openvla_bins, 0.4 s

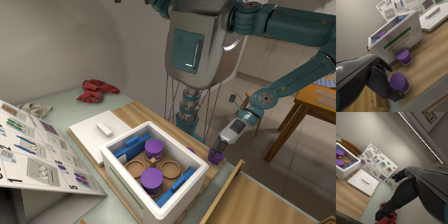R -125 -404 549, -8 81 59, -75 34 -57, 96, tips 15 -12 123, 21 106 124, 4 106 125. L 185 134 558, -17 74 65, 70 -38 61, 45, tips 15 -6 125, 15 -88 125, 7 -44 74. Camera 501, 8 -81 -59

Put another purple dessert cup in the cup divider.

128 128 128 128 128 128 255 128 128 128 128 128 128 128 128 128 126 140 136 128 127 127 94 128 125 128 128 133 128 128 128 128
